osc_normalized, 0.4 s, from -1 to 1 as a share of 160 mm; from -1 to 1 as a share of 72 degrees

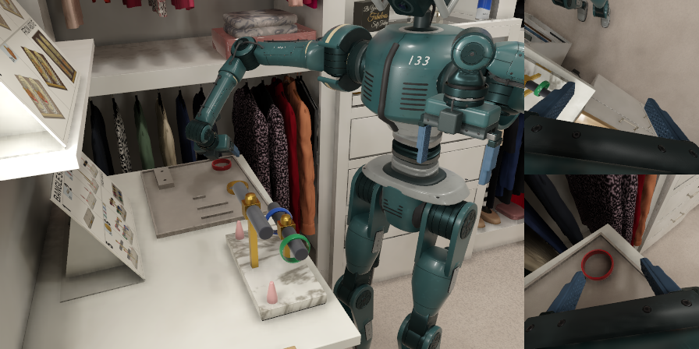R 255 -551 78, -64 -37 -68, -60 79 13, 87. L 308 267 338, 0 0 -100, 0 100 0, 110. Base. Camera 1034 617 710, -56 -69 -46, -77 64 -4

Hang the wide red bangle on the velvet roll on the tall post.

[-0.088, -0.240, -0.029, -0.128, 0.025, 0.030, -0.58, 0.000, 0.000, 0.000, 0.000, 0.000, 0.000, -1.00, 0.000, 0.000, 0.000]
